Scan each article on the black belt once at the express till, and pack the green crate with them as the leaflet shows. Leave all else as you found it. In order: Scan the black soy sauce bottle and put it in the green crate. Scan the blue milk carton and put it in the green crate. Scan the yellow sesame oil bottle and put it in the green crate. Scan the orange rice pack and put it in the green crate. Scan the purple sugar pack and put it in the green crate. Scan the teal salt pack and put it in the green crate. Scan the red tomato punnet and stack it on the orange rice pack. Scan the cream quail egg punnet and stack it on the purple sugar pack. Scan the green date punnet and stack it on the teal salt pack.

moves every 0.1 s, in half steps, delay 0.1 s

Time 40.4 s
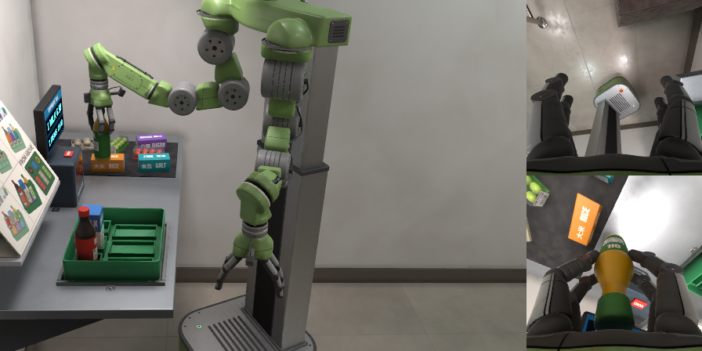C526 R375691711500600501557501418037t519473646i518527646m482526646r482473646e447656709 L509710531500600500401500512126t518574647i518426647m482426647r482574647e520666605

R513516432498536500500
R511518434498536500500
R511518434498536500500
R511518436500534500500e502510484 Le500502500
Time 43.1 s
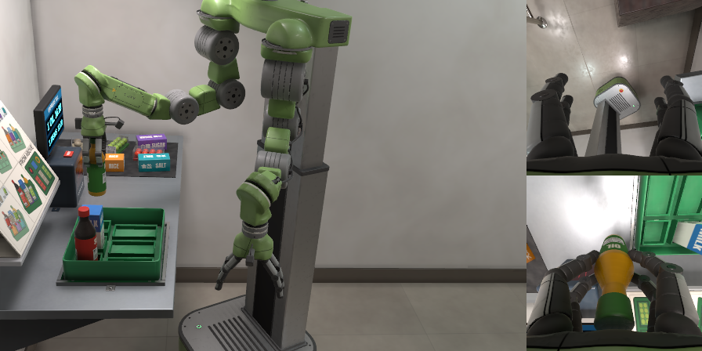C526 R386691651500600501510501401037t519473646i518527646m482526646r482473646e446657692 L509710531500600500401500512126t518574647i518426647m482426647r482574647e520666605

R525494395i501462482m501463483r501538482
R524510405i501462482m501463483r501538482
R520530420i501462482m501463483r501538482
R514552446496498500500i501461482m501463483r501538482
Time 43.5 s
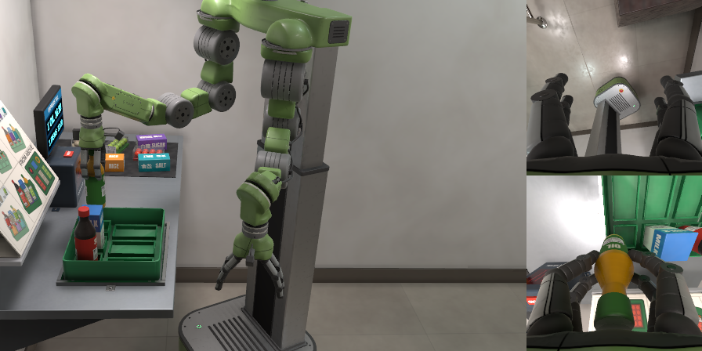C526 R391692629500600501509501400037t519473646i518527646m482526646r482473646e442656681 L509710531500600500401500512126t518574647i518426647m482426647r482574647e520666605

R507566473i501461482m502463483r502538482
R503564494i502461482m502463483r502538482
R500552502498500500500i502462482m502463483r502538482
R501542506i502462482m502463483r502538482
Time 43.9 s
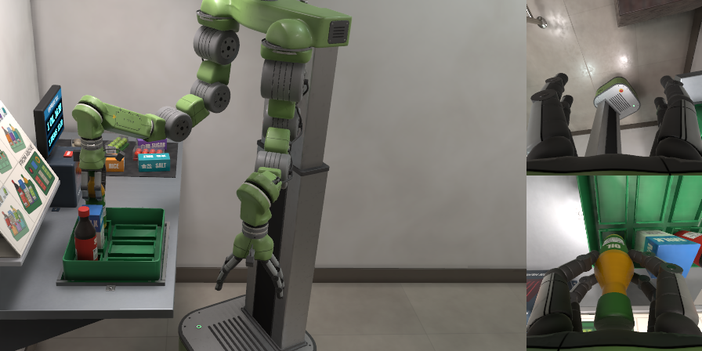C526 R392706623500600500510500401037t519473646i518526646m482526646r482473646e442666677 L509710531500600500401500512126t518574647i518426647m482426647r482574647e520666605

R501534506i502462482m502463483r502538482
R500520504i502461482m502463483r502538482
Ri502461482m502463483r502538482
Ri502462482m502463483r502538482
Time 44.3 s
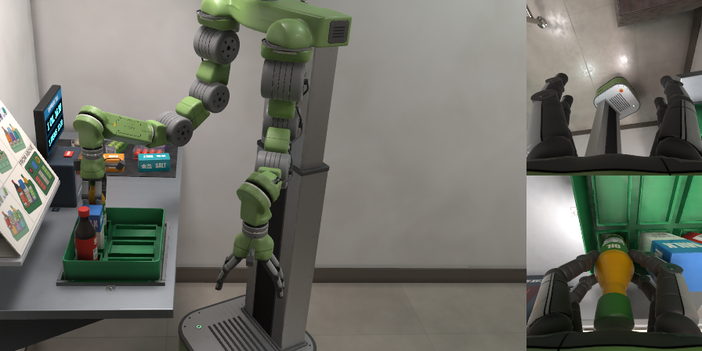C526 R392712623500600500510500401037t519473646i518526646m482526646r482473646e443671677 L509710531500600500401500512126t518574647i518426647m482426647r482574647e520666605

Ri502462482m502463483r502538482
R500502502t499520493i501470488m501471489r501530488
Rt500507498i500489497m500489497r500511497
R502500504t500499500i500500501m500501500r500499500
Rt500499500i500501500m500501500r500499500
Rt500499500i500501500m500501500r500499500
Rt500498500i500502500m500502500r500499500
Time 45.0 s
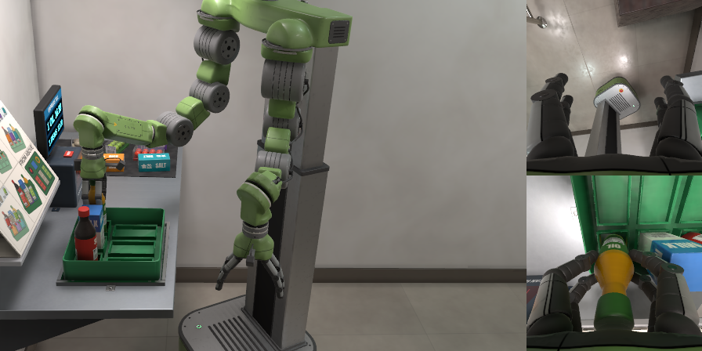C526 R392712623500600500510500401042t519471646i518529646m482529646r482471646e443671678 L509710531500600500401500512126t518574647i518426647m482426647r482574647e520666605

Rt500495500i500506500m500506500r500495500
Rt500493500i500508500m500508500r500493500
Rt500495500
Ri500503500m500503500
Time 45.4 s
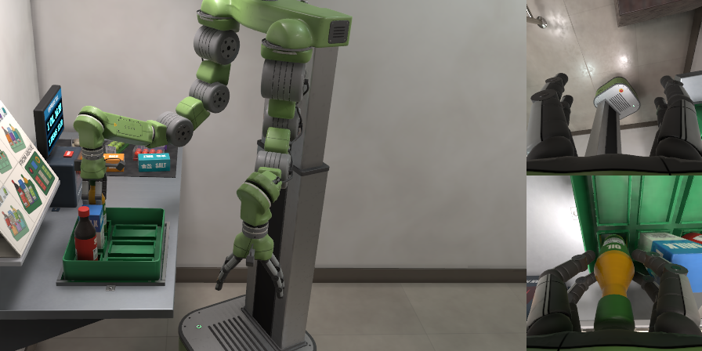C526 R392712624500600500510500401053t519465646i518534646m482534646r482466646e443671678 L509710531500600500401500512126t518574647i518426647m482426647r482574647e520666605

Rr500499500
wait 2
R500498502
R500494502m500500501
R500478502
R500456504500498500500
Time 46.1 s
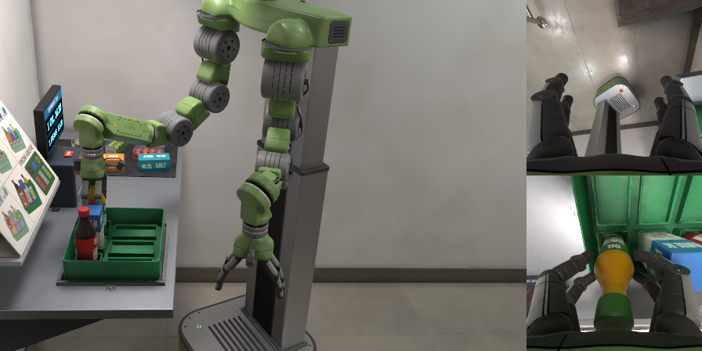C526 R392711623500600500510500400056t519464646i518536646m482536646r482464646e443671677 L509710531500600500401500512126t518574647i518426647m482426647r482574647e520666605

R499430508500488500500
R498414516500478500500
R488410537500472500500
R481418564502466500500t500497501i500503501m500503500r500497501
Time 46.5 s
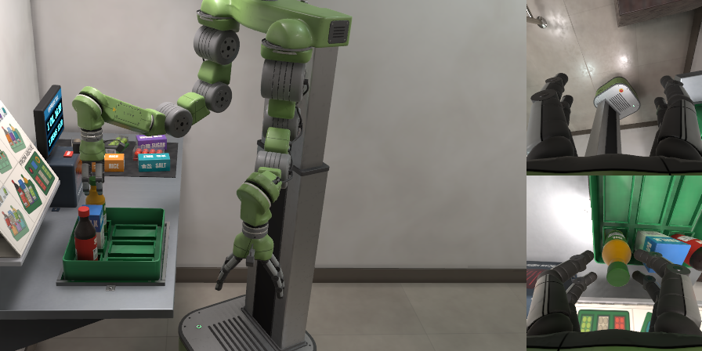C526 R391696625500600499521500402056t519464646i518536646m482536647r482464646e442663677 L509710531500600500401500512126t518574647i518426647m482426647r482574647e520666605

R475438587502464500500t500491501i500509501m500509500r500491501
R470458602502464498500t500486500i500514500m500514500r500486500
R469478608502464498500t500483500i500517500m500517500r500483500
R469492610502462500500t500482499i500518499m500518499r500481499e513476551 Le500502500
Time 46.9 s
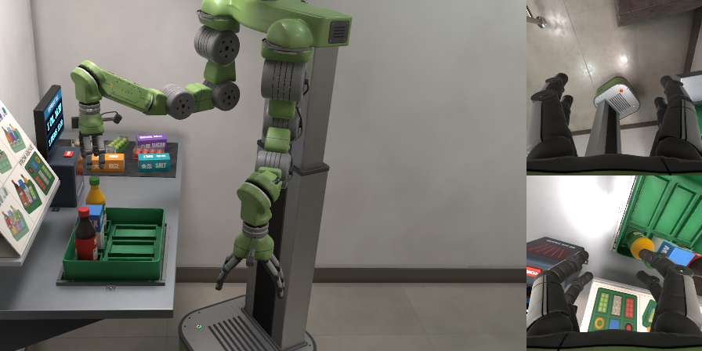C526 R386684644500600499545499411076t519454647i518546647m482546647r482455647e443651686 L509710531500600500401500512126t518574647i518426647m482426647r482574647e520666605

R471504612502462500500t500482500i500519500m500519500r500481500e509496547
R473510611502464500500t500481500i500519500m500519500r500481500e506508542
R473518611502464500500t500490501m500514500r500486500e506514538
R473520611502464500500t500494500i500507499e506516534
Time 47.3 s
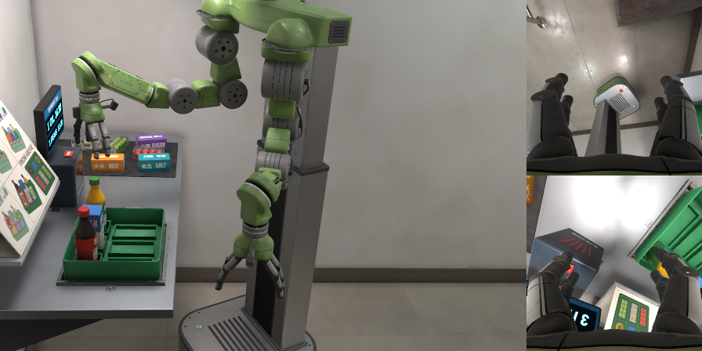C526 R380685666500600499567500426123t519430647i518569647m482569647r482431647e445649696 L509710531500600500401500512126t518574647i518426647m482426647r482574647e520667605

R475526609502464500500t500497500r500498500
R477530607500464500500t500498500
R477534607502462502500t500499500
R477538607502462502500
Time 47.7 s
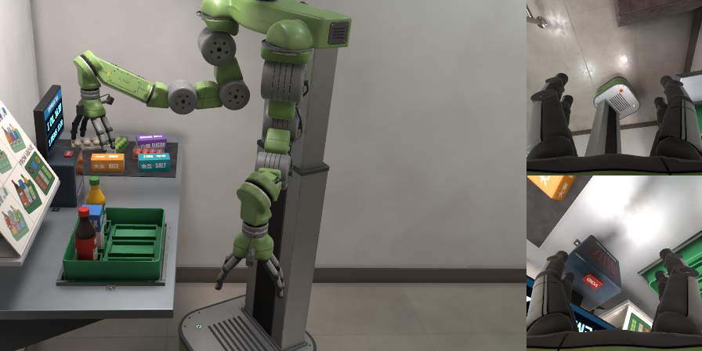C526 R374691689500600499584499447126t519426647i518573646m482574647r482426647e446652703 L509710531500600500401500512126t518574647i518426647m482426647r482574647e520667605

R479540603502464500500
R478544601502464500500
R478546601500464502500
R478550601500462502500
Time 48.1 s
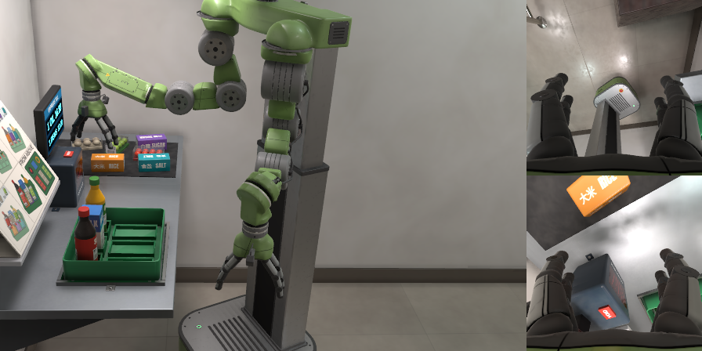C526 R369700711501600500596499472126t519426647i518573646m482574647r482426647e444655709 L509710531500600500401500512126t518574647i518426647m482426647r482574647e520667605

R478550599502462502500
R478552597502462502500
R480552593500464502500
R481550584500466502500
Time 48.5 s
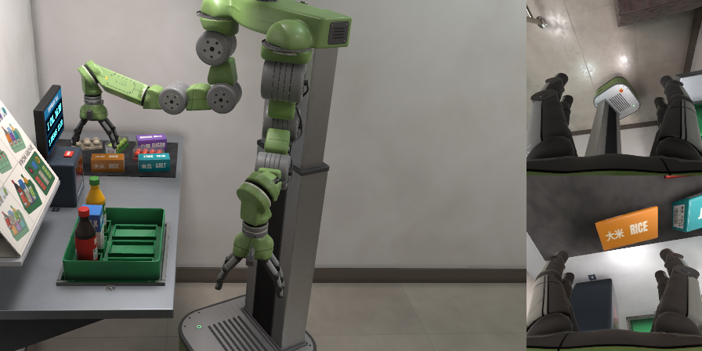C526 R364711731501600499600499499126t519426647i518573646m482574647r482426647e439657715 L509710531500600500401500512126t518574647i518426647m482426647r482574647e520667605

R485540568502474504500
R491528545502482504500
R498514522
hold
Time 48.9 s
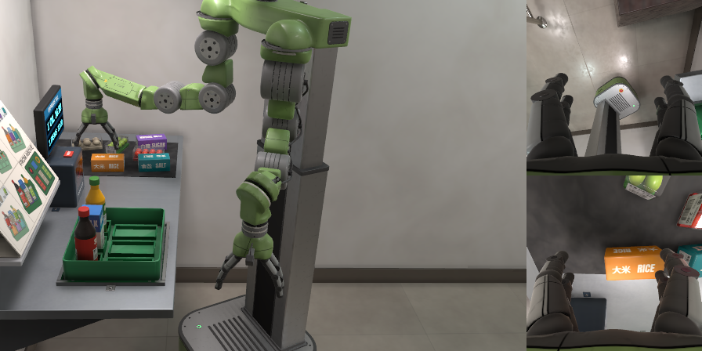C526 R361719744501600499599499517126t519426647i518573646m482574647r482426647e435659721 L509709531500600500401500512126t518574647i518426647m482426647r482574647e520667605

R502498500
hold
hold
hold
B498503500
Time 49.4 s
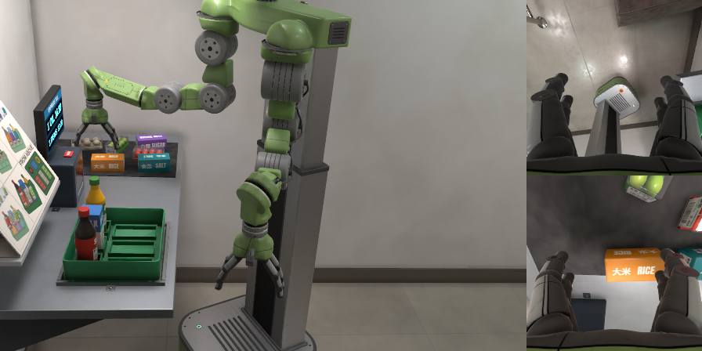C526 R361719744500600500599500517126t519426647i518573646m482574647r482426647e435659721 L509710531500600500401500512126t518574647i518426647m482426647r482574647e520667605

B491513501
B483523502
B480526502
B484521502
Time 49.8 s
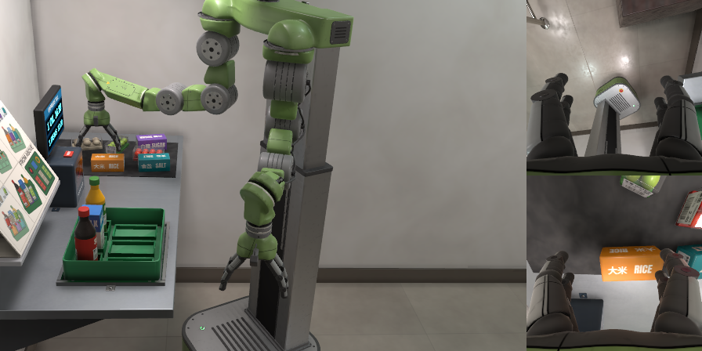C526 R365720742501600500599499517126t519426647i518573646m482574647r482426647e440659718 L513709530501600500401501512126t518574647i518426647m482426647r482574647e526667602

hold
hold
hold
hold
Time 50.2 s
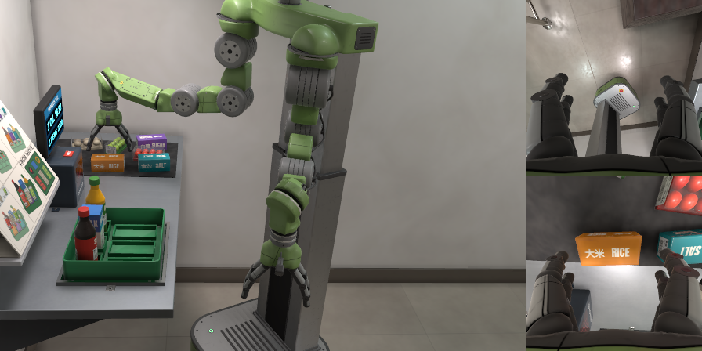C526 R375717737499600500598501517126t519426647i518573646m482574647r482426647e446659715 L524710525499600500401499511126t518574647i518426647m482426647r482574647e533667600

hold
hold
R514490497
hold
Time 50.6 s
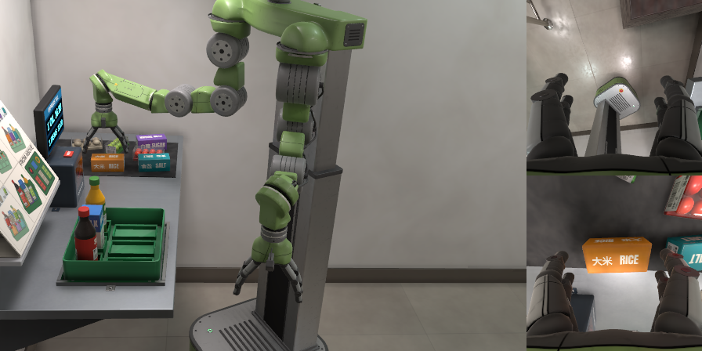C526 R372719739500600500599500517126t519426647i518573646m482574647r482426647e446659716 L521709527501600500401501511126t518574647i518426647m482426647r482574647e532667600

hold
hold
R498514502
R500522502
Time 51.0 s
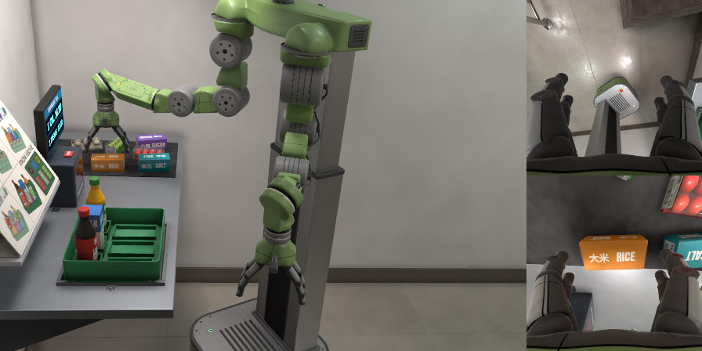C526 R373719738500600500599500517126t519426647i518573646m482574647r482426647e446659716 L522710526500600500401500511126t518574647i518426647m482426647r482574647e532667600

R504530502
R504534502t500503500i500498501m500498500r500503500
R502532500t500505501i500492502m500493502r500507502
R500526500t500501500i500498501m500499500r500501500
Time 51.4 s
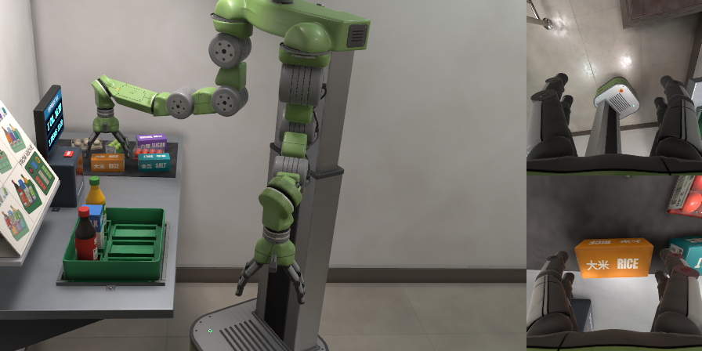C526 R373725739500600500599500517126t519427647i518573646m482573647r482427647e446662716 L522710526500600500401500511126t518574647i518426647m482426647r482574647e532667600

R500514500t500504501i500491502m500492502r500507502
R502504500t500511503i500483504m500483504r500517504
Rt500501500i500498500m500499500r500502500
Rt500504501i500493502m500493502r500508502
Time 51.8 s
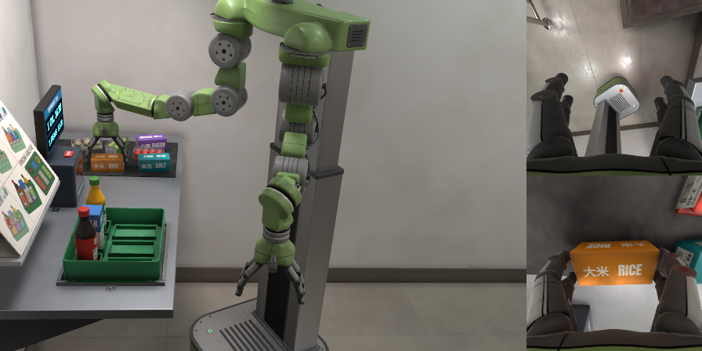C526 R372729739500600500599500517116t519433648i518565649m482566649r482434649e446663716 L521710526500600500401500511126t518574647i518426647m482426647r482574647e532667600

Rt500516503i500475503m500475503r500527504
Rt500530503i500455501m500455501r500546502
Rt500530503i500454500m500454501r500547501
hold
Ri500454500
hold
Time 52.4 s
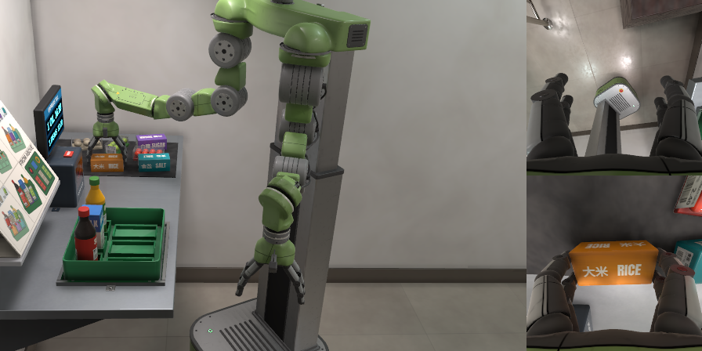C526 R372729739500600500599500517112t519435649i518563649m482564649r482436649e446663716 L521710526500600500401500511126t518574647i518426647m482426647r482574647e532667600

hold
hold
hold
R504500500
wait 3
R502484498
R505466491
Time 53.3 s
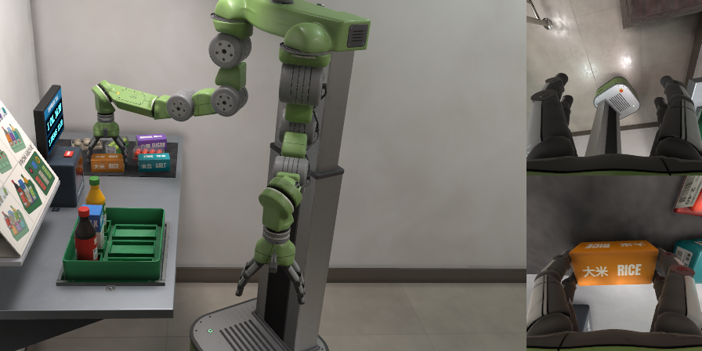C526 R373729738500600500599500517112t519435649i518563649m482564649r482436649e446663716 L521710526500600500401500511126t518574647i518426647m482426647r482574647e532667600

R509450469
R519446444500502500500
R527450423
R531458409500504500500
